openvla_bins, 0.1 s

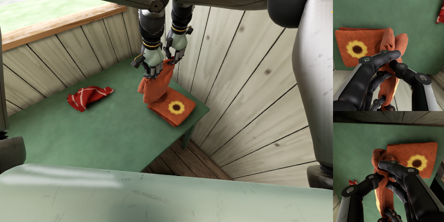R 30 -248 629, -11 45 89, 75 63 -22, 5, tips 0 -18 143, 23 -9 142, 0 5 148, -23 -4 145. L -69 -164 572, -12 44 89, -75 -63 21, 3, tips 0 10 142, 23 12 139, 0 -10 150, -23 4 145. Base. Head 5 57. Camera 653, 0 -54 -84

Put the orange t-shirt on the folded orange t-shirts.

131 134 133 130 126 129 0 128 128 128 128 128 128 128 128 128 128 128 128 131 134 133 130 126 129 0 128 128 128 128 128 128 128 128 128 128 128 128 128 128 128 128 128
